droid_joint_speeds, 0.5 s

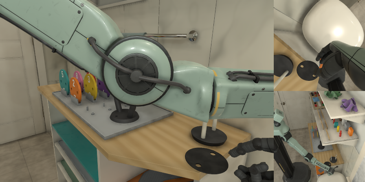R joints 31 49 42 18 -107 44, 641 -202 41, -24 84 -49, 18 -45 -87, 27, tips 19 32 148, 30 78 150, 8 78 150, -13 49 79. Torso joints 579. Base. Camera 225 -427 345, 45 84 -29, 88 -47 1

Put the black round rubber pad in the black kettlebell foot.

[0.35, -0.12, -0.33, 0.70, 0.15, 0.45, 0.83, 0.002, 0.017, -0.004, 0.000, -0.009, -0.002, 0.000, -0.009, -0.003, 0.000, -0.001, -0.001, 0.000, 0.000, 0.000, 0.000]
